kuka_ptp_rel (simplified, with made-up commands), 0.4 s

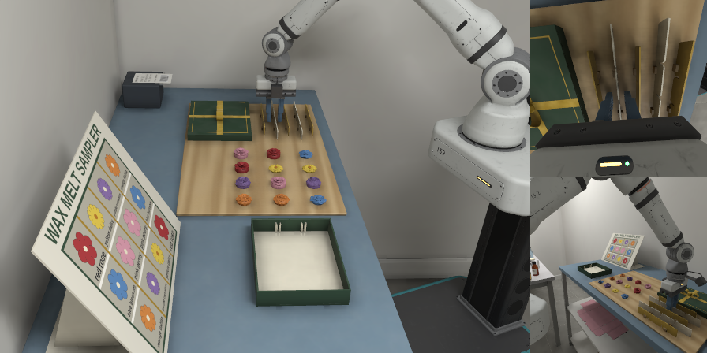R joints 46 47 93 0 41 64, 464 -421 28, -1 0 -100, -94 34 1, 20. Torso joints 534. Base. Camera 1107 925 721, -36 -78 -51, -92 40 4

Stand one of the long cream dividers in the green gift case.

GRIP(2.2)
